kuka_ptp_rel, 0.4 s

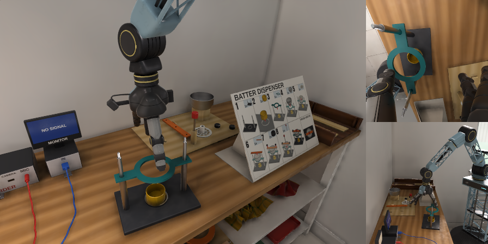R joints -9 41 -19 99 17 46 33, 730 -52 166, -6 0 -100, 64 -77 -4, 152, tips 0 -92 176, 30 124 157, 0 90 179, -30 125 156. Torso joints 547. Camera 465 406 520, 32 -82 -47, -93 -37 2

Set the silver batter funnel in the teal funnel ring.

PTP_REL {A1 2.19, A2 -0.74, A3 0.01, A4 0.77, A5 1.86, A6 -1.13, A7 0.11}
GRIP(141.7)
SET_thumb({thumb_x 0.0, thumb_y 7.4, thumb_z -0.3})
SET_middle({middle_x 0.0, middle_y -8.1, middle_z -0.5})
SET_ring({ring_x 0.0, ring_y -0.9, ring_z 1.0})
